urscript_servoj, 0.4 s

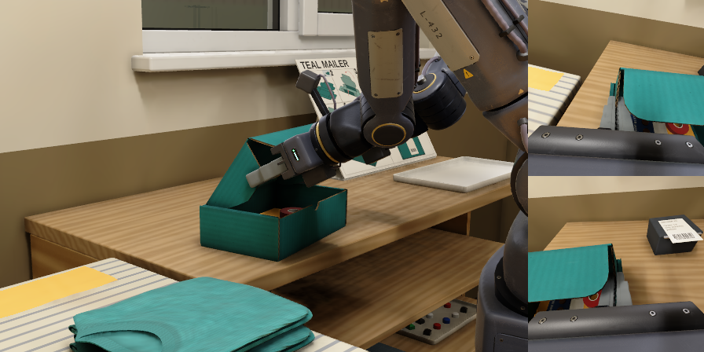R joints 10 42 45 131 -133 71 124, 495 -81 118, 88 -1 -48, -1 -100 -1, 2. L joints 5 31 29 135 -138 58 133, 494 122 118, 88 1 -48, 1 -100 1, 2. Torso joints 445. Base. Camera -40 959 326, 52 -83 -20, -85 -53 1
servoj([0.1765, 0.7327, 0.7791, 2.2930, -2.3246, 1.2329, 2.1685]) # right
rq_move(251) # right
servoj([0.0887, 0.5469, 0.5047, 2.3477, -2.4170, 1.0105, 2.3165]) # left
rq_move(250) # left
set_torso([0.445])
set_base([0.000, 0.000, 0.0000])

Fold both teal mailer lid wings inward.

servoj([0.1722, 0.7434, 0.7730, 2.3014, -2.3465, 1.2540, 2.1865]) # right
rq_move(255) # right
servoj([0.0848, 0.5446, 0.5160, 2.3986, -2.4293, 1.0581, 2.3560]) # left
rq_move(218) # left
set_base([0.000, 0.000, 0.0002])
